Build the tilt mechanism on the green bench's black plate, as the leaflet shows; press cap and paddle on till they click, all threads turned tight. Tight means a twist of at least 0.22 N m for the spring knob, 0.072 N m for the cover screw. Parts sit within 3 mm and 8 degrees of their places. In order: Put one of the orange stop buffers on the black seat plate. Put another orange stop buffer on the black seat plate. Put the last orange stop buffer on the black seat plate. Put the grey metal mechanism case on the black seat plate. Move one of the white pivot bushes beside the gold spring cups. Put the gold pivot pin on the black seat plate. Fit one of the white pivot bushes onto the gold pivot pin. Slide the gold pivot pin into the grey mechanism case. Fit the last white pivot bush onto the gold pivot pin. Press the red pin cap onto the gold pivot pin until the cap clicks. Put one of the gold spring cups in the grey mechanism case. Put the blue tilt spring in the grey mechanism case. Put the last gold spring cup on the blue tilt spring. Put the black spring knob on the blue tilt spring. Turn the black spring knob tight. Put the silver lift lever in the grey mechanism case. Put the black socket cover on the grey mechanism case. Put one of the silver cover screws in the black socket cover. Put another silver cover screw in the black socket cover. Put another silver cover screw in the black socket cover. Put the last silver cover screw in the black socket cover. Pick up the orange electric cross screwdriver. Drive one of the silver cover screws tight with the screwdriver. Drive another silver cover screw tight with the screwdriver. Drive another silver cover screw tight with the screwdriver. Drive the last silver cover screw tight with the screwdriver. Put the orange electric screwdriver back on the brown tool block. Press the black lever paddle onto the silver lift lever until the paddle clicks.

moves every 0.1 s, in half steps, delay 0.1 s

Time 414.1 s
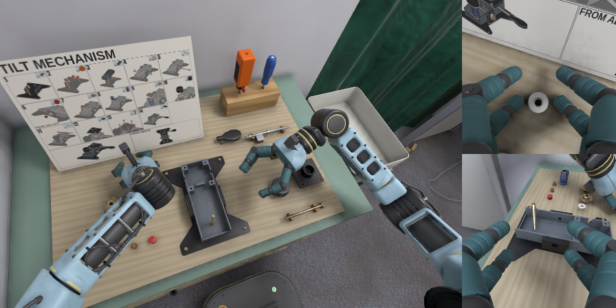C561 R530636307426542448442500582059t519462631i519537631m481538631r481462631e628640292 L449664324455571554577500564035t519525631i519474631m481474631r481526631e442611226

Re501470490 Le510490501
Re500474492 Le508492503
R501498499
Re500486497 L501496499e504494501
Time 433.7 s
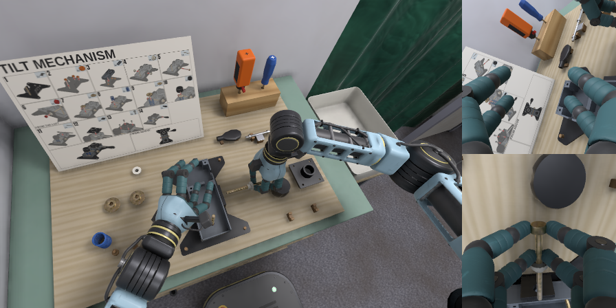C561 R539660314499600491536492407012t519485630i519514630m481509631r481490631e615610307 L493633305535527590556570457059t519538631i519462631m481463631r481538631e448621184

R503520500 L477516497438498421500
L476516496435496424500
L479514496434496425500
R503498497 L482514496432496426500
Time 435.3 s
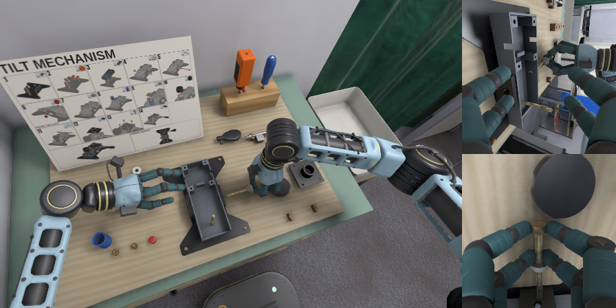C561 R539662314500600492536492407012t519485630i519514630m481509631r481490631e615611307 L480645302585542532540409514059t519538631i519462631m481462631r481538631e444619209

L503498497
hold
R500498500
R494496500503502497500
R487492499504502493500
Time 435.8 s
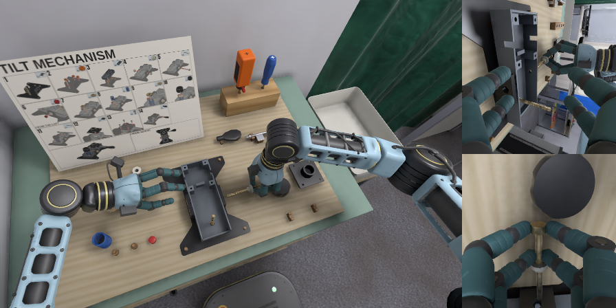C561 R539662314500600492535492407012t519485630i519514630m481509631r481490631e614611307 L480645302585542532539409515059t519538631i519462631m481462631r481538631e444619209

R484492496
R483494494
R484498493
R484498493
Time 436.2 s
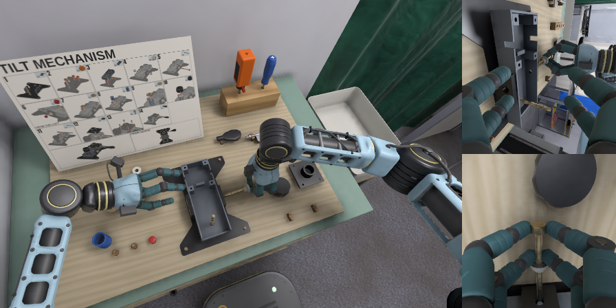C561 R536662314503600493535493406012t519485630i519514630m481509631r481490631e610610307 L480645302585542532539409515059t519538631i519462631m481462631r481538631e444619209

R483498491
R480498491
R473498487
R465498484
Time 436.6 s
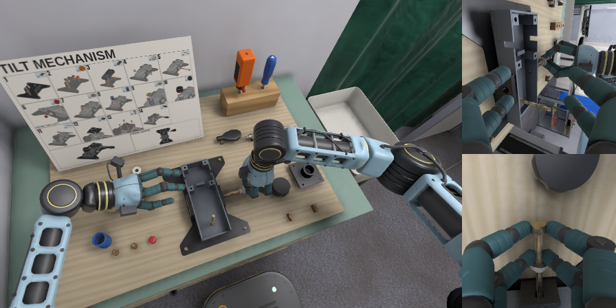C561 R532662312503600493534493406012t519485630i519514630m481509631r481490631e606610306 L480645302585542532539409515059t519538631i519462631m481462631r481538631e444619209

R458496483
R456496482
R462498484
R472498486
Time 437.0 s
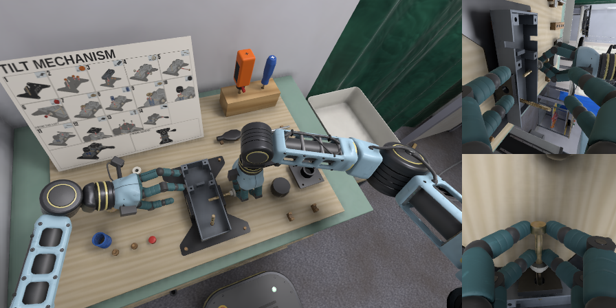C561 R525661310503600493535493406012t519485630i519514630m481509631r481490631e598610305 L480645302585542532539409515059t519538631i519462631m481462631r481538631e444619209

R479498490
R486498491
R487498493
R489498494
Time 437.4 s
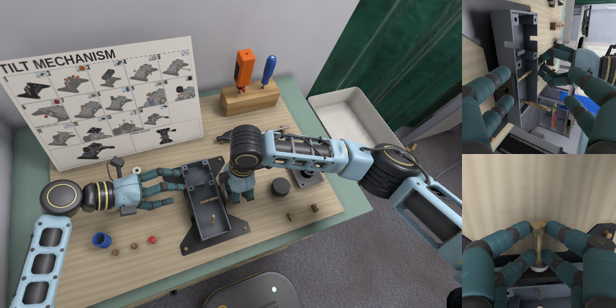C561 R521661308503600493535493406012t519485630i519514630m481509631r481490631e595610304 L480645302585542532539409515059t519538631i519462631m481462631r481538631e444619209

hold
hold
hold
R504498499
Rt500506498i500489495m500490495r500513494
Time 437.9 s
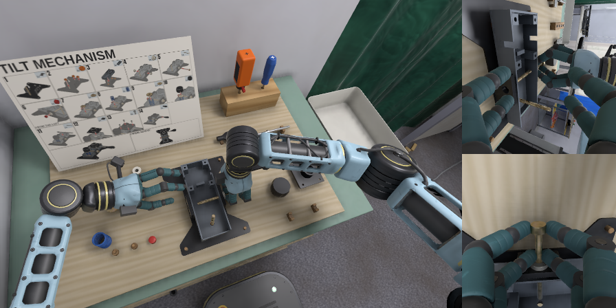C561 R519661308503600493535493406013t519485630i519514630m481509631r481490631e594610304 L480645302585542532539409515059t519538631i519462631m481462631r481538631e444619209

Rt500502499i500496498m500496498r500504498
R504498499t500499500i500501500m500501500r500499500
Rt500497500i500503500m500503500r500497500
Rt500495500i500505500m500505500r500495500
Rt500492500i500508501m500512500r500488500
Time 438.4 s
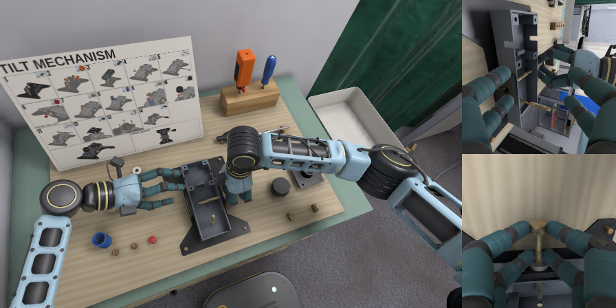C561 R520661308503600493535493406018t519483631i519516630m481512631r481488631e594610304 L480645302585542532539409515059t519538631i519462631m481462631r481538631e444619209

Rt500496500i500505501m500510500r500491500
hold
hold
hold
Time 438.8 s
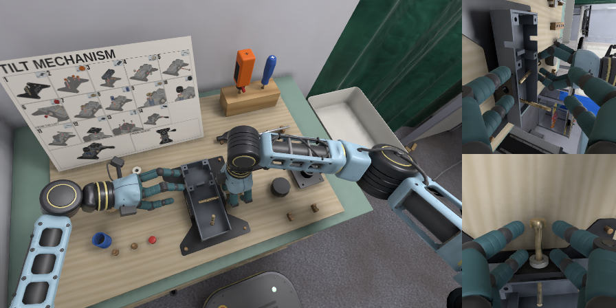C561 R520661308503600493535493406028t519477631i519522631m481522631r481479631e594610304 L480645302585542532539409515059t519538631i519462631m481462631r481538631e444619209

R506498500
R520500506
R538502513504500501500
R548508514510500504500e551500514
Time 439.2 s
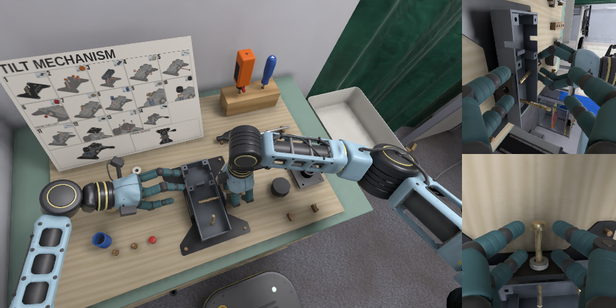C561 R522661309503600494535493406028t519478631i519522631m481522631r481478631e597610305 L480645302585542532539409515059t519538631i519462631m481462631r481538631e444619209

R547510513513500507500
R531508506
R516504501504500501500
hold
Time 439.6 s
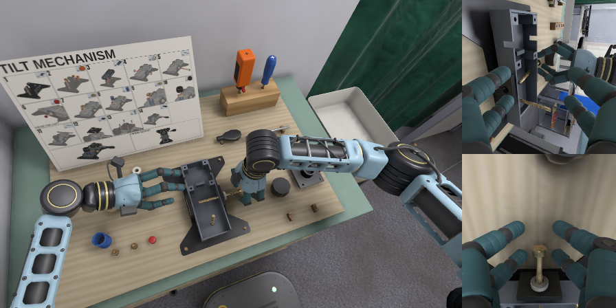C561 R528663311500600500535500406028t519478631i519522631m481522631r481478631e605610306 L480645302585542532539409515059t519538631i519462631m481462631r481538631e444619209

hold
hold
R507502501
R508504503
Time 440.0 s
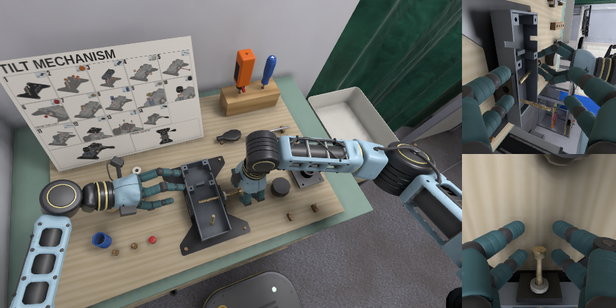C561 R528663311500600500535500406028t519478631i519522631m481522631r481478631e605610306 L480645302585542532539409515059t519538631i519462631m481462631r481538631e444619209

hold
R506500500
hold
Rt500509500i500495500m500495500r500505500
hold
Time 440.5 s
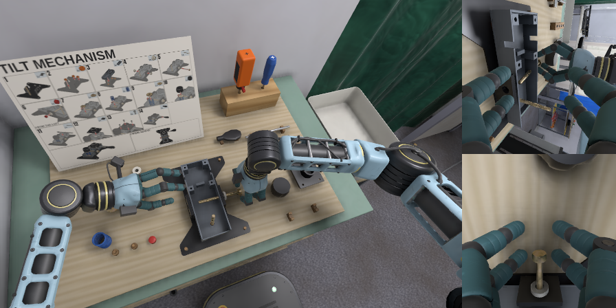C561 R529664311500600500535500406025t519479631i519521631m481521631r481479631e605610306 L480645302585542532539409515059t519538631i519462631m481462631r481538631e444619209

Rt500504500m500495500
Rt500503500i500495500m500495500r500505500
Rt500501500i500499500m500498500r500501500
Rt500505499i500493498m500493498r500507498
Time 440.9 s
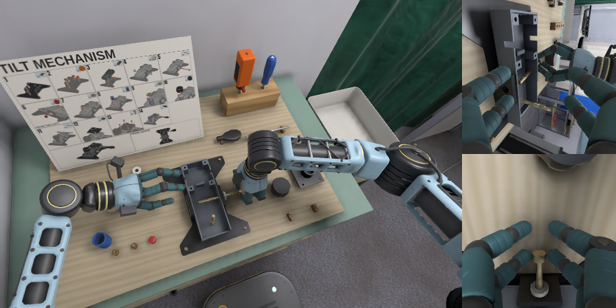C561 R529664311500600500535500406014t519485631i519516631m481516631r481484631e605610306 L480645302585542532539409515059t519538631i519462631m481462631r481538631e444619209

Rt500509496i500486494m500485494r500514494
Rt500513494i500480490m500479490r500520490
Rt500509496i500486494m500482492r500518492
Rt500502500i500497499m500487495r500513495
